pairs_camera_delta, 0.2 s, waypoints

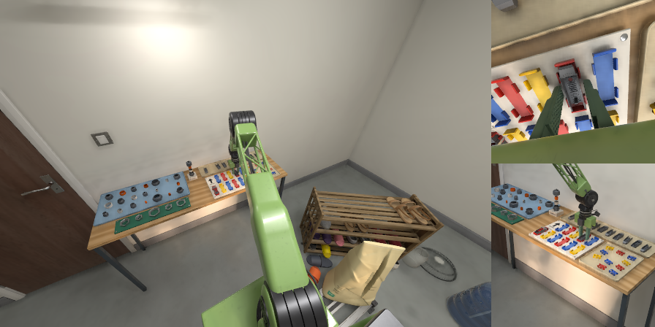R -84 82 1395, -1 79 61, 89 -27 36, 36. Base. Camera 930, 0 -79 -61

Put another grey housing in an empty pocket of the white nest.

position x=+0 y=-9 z=-7
